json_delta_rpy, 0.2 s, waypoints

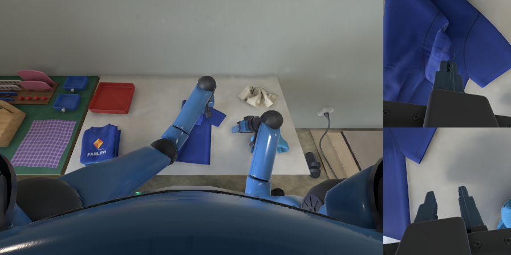R 453 -230 79, 28 28 -92, 12 -96 -26, 35. L 569 -54 76, 10 3 -99, 0 -100 -3, 2. Base. Camera 94 0 784, 47 0 -88, 1 -100 0

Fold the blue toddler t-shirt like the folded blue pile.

{"right": {"position": {"x": 1.0, "y": 0.7, "z": -0.4}, "rotation": {"roll": -0.2, "pitch": 0.1, "yaw": 0.0}}, "left": {"position": {"x": 2.5, "y": 26.0, "z": 26.6}, "rotation": {"roll": 0.1, "pitch": -0.1, "yaw": 0.0}, "grip": 0.00}, "base": {"forward": 0.0, "left": -0.2, "turn_left": 0.0}}
